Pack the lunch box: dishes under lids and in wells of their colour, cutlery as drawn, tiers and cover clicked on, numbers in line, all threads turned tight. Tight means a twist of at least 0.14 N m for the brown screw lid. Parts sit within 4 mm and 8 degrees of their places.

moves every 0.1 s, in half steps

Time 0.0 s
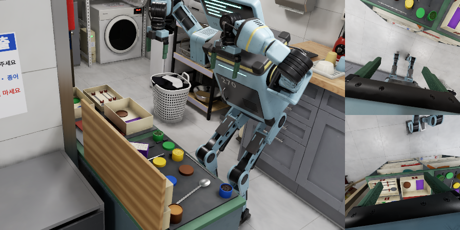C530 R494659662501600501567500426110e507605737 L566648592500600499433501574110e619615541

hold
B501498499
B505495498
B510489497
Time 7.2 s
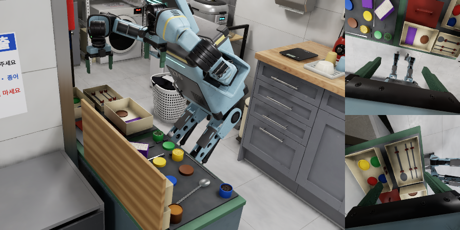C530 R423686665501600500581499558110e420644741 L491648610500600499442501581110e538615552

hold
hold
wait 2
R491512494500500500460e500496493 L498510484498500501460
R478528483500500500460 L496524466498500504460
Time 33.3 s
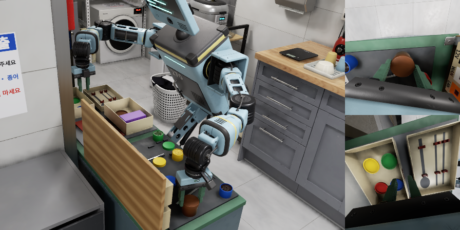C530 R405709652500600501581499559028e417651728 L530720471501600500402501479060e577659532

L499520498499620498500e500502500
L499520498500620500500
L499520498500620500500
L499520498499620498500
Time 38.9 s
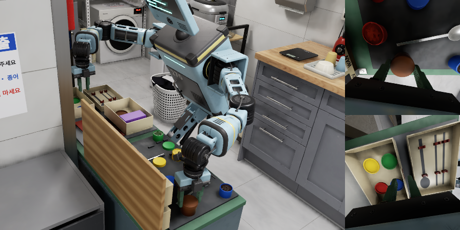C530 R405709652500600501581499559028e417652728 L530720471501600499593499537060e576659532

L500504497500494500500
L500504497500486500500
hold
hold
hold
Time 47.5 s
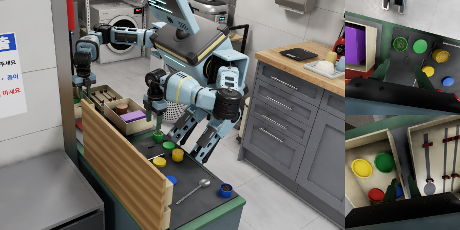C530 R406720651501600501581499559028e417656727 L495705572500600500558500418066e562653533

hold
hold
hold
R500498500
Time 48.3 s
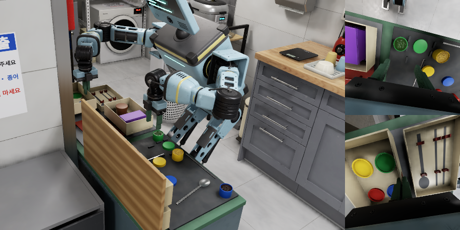C530 R410710650501600501581499559002e417653727 L495705572500600500558500418066e562653533

R569412476e501458484
R588432469e500462473
R607462463e501474457
R616484459e502480447
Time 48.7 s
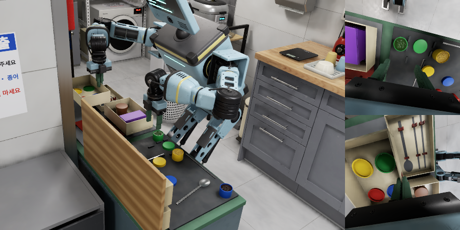C530 R430698643500600501581499559002e417646721 L495705572500600500558500418066e562653533

R622496457
R625498458
R627500458
R625500458e519484410
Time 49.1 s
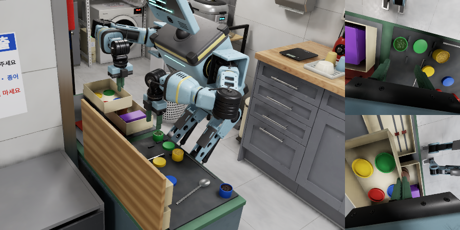C530 R453698636500600501581499559002e418643704 L495705572500600500558500418066e562653533

R620498459497500500500e527482407
R611498463e532484411
R588498472
R556500482
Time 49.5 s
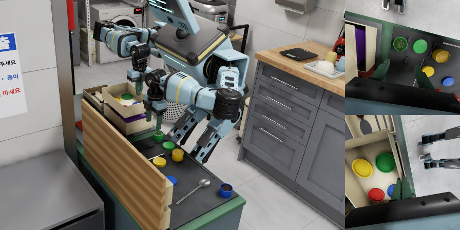C530 R477698628500600501581500559002e424640686 L495705572500600500558500418066e562653533

R526498491
hold
hold
hold
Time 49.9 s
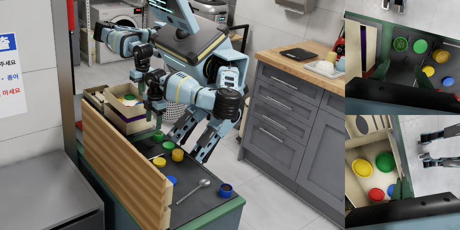C530 R479698627500600500581499559002e426640683 L495705572500600500558500418066e562653533

R496510501
R494522502
R495530503500500503500
R497530502
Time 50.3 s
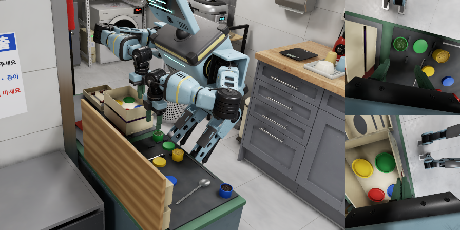C530 R478702628500600500581500559002e425642683 L495705572500600500558500418066e562653533

R498522501
R498514501
hold
hold
R500500500
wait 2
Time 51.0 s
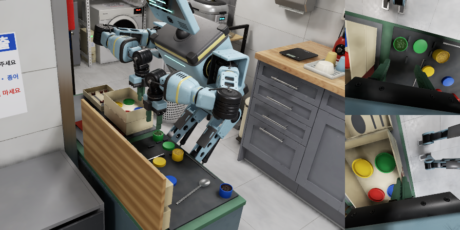C530 R478704628500600500581500559002e425644683 L495705572500600500558500418066e562653533

hold
R500500500
hold
hold
hold
R500500500500500500522
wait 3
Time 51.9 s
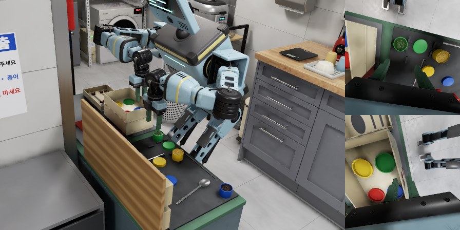C530 R478704628500600500581500559024e425644683 L495705572500600500558500418066e562653533

hold
R500490500
R500476500
R497454500
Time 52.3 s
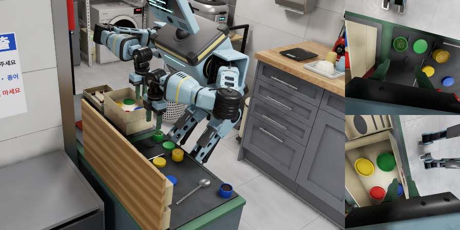C530 R478701628499600500581500559024e425643683 L495705572500600500558500418066e562653533

R495434496
R484442487
R467474474
R456516465
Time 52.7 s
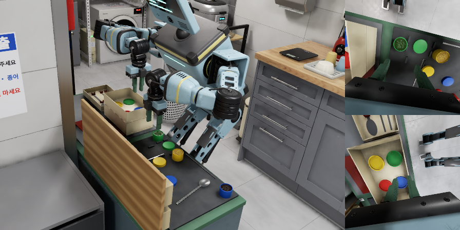C530 R475692625499600500581500559024e425638684 L495705572500600500558500418066e562653533

R451554462e495530496
R456574465e495540493 Le500500500
R464578474e497542492
R478568483
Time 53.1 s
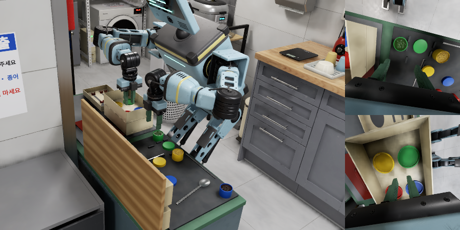C530 R465707617500600501581500559024e425646683 L495705572500600500558500418066e562653533

R490552493
R496536498
R500528500
R500532500
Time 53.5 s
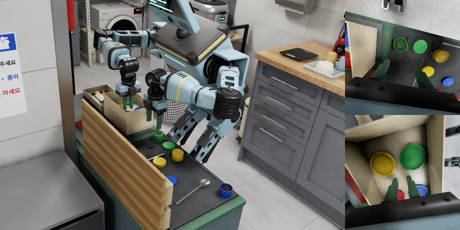C530 R464711617500600500581500559024e424650683 L495705572500600500558500418066e562653533

R498536501
R498538501
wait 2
R493504505500500500504 L503504483500496500509
R484472512 L507508465500490500500
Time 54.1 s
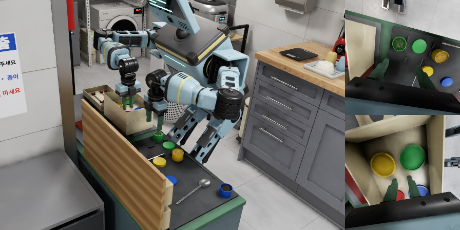C530 R464711617500600501581499559028e424650683 L496706570500600500560500420075e563653533

R459444532e484466546 L518510438500480500500
R440430550e477456571 L527512417500472500500
R420436564 L531518399500468500500
R411450571 L530522390500466500500
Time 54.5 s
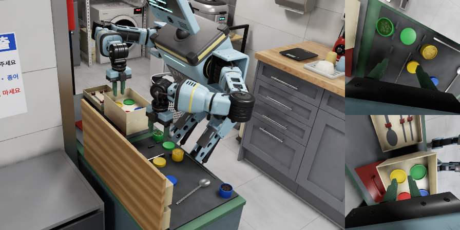C530 R452699626500600500581500559028e420643697 L500708554500600500573500431075e574655532

R404480576 L533522388499466498500
R406506575e486508598 L533520388497466500500
R407536573 L533520388498468501500
R409556569 L533520388498474501500e528502505
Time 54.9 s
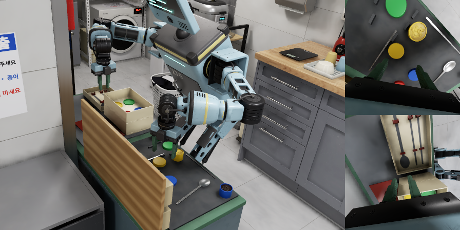C530 R430701644500600500581500559028e417646718 L508714527500600500589500453075e584657533

R413568567 L532520394500484500500e520498503
R418564564 L528518404500492500500
R439550549 L521514429
R459528532 L514506454497498500500
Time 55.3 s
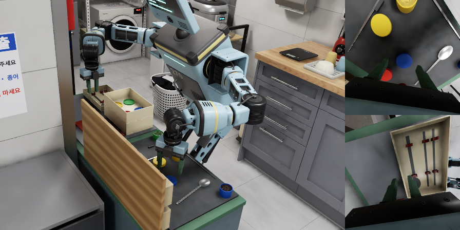C530 R415713656500600500581500559028e417653732 L513717509500600500591500459075e587658533

R482514516 L505504477
R493506505
hold
hold
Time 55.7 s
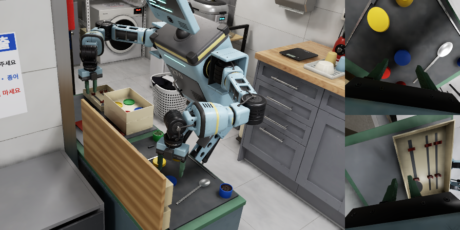C530 R413714657500600500581500559028e418654734 L513717508501600499591499459075e586658533

L501514502
L500530503
L500548503500502500500
L500556503
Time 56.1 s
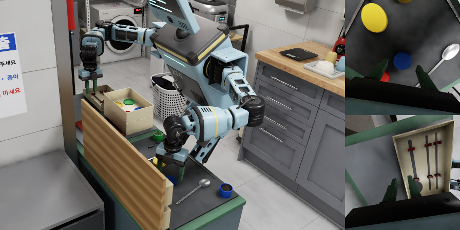C530 R413714657500600500581500559028e418654734 L513725508501600499591499458075e586660533

L500546500
L500526500
hold
hold
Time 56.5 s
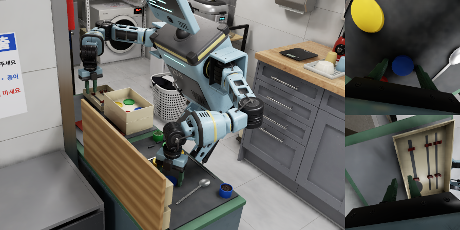C530 R413714657500600500581500559028e418654734 L514730508501600499591499458075e586662533

L500500500
hold
L500500500500500500460
L500500500500500500460
L500500500500500500460
L500500500500500500460
